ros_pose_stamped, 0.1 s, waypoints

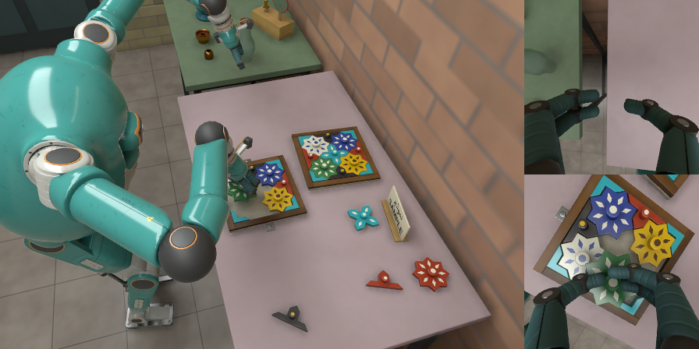R 437 -128 896, 29 14 -95, 68 -72 10, 10, tips 0 -16 131, 12 4 127, -12 17 132. L 477 334 965, 30 15 -94, 10 -99 -12, 30, tips 0 24 129, 12 -23 131, -12 -23 130. Camera 386 -784 1742, 9 63 -77, 99 -14 1
right_pose: {position: {x: 0.4366, y: -0.1279, z: 0.8960}, orientation: {x: -0.914, y: -0.371, z: -0.163, w: 0.009}}
right_gripper: {position: 0.0095}
right_thumb: {thumb_x: 0.0000, thumb_y: -0.0161, thumb_z: 0.1307}
right_index: {index_x: 0.0115, index_y: 0.0039, index_z: 0.1272}
right_middle: {middle_x: -0.0115, middle_y: 0.0172, middle_z: 0.1320}
left_pose: {position: {x: 0.4774, y: 0.3342, z: 0.9651}, orientation: {x: -0.985, y: -0.041, z: -0.155, w: 0.069}}
left_gripper: {position: 0.0301}
left_thumb: {thumb_x: 0.0000, thumb_y: 0.0242, thumb_z: 0.1293}
left_index: {index_x: 0.0115, index_y: -0.0230, index_z: 0.1305}
left_middle: {middle_x: -0.0115, middle_y: -0.0229, middle_z: 0.1302}

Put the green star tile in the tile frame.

right_pose: {position: {x: 0.4438, y: -0.1626, z: 0.8838}, orientation: {x: -0.919, y: -0.360, z: -0.161, w: 0.003}}
right_gripper: {position: 0.0003}
right_thumb: {thumb_x: 0.0000, thumb_y: -0.0071, thumb_z: 0.1255}
right_index: {index_x: 0.0115, index_y: 0.0041, index_z: 0.1274}
right_middle: {middle_x: -0.0115, middle_y: 0.0033, middle_z: 0.1250}
left_pose: {position: {x: 0.4772, y: 0.3338, z: 0.9650}, orientation: {x: -0.984, y: -0.044, z: -0.155, w: 0.069}}
left_gripper: {position: 0.0299}
left_index: {index_x: 0.0115, index_y: -0.0225, index_z: 0.1304}
left_middle: {middle_x: -0.0115, middle_y: -0.0229, middle_z: 0.1300}
